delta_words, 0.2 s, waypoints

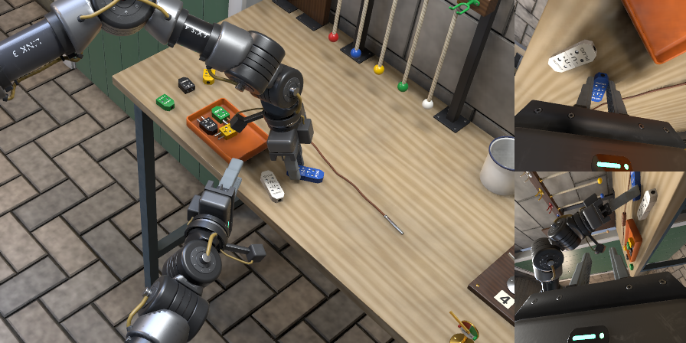R 34 1045 918, 30 0 95, 0 100 0, 34. L 153 1144 1029, 27 96 -6, 22 0 97, 24. Camera 1163, 5 75 66, 100 -7 0

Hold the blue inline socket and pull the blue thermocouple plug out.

R right 0 tipaway 0 L left 1 up 14 tipaway 0 close 24
